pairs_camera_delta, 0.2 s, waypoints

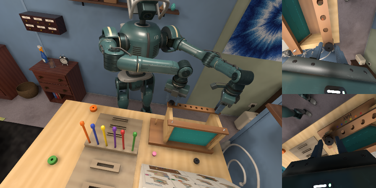R 169 39 701, -8 71 70, 91 34 -24, 41. L 417 79 695, -8 72 69, 50 -57 65, 41. Base. Camera 719, 9 -72 -69

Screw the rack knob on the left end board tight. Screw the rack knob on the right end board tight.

R: position x=+0 y=+1 z=+1 rotation rx=+2.5 ry=-19.8 rz=-18.9 | L: position x=+0 y=+0 z=+0 rotation rx=+2.5 ry=-19.8 rz=-18.9 | base forward=+0 left=+0 turn_left=+0.0
